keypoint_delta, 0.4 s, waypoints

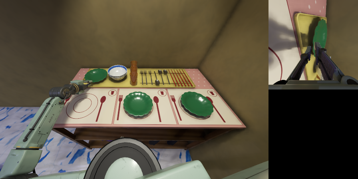R -358 479 517, 11 50 86, 6 -87 50, 12. Base. Head -14 47. Camera 532, 0 73 68, 100 0 0

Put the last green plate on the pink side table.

R504519532 B500500500 E500500
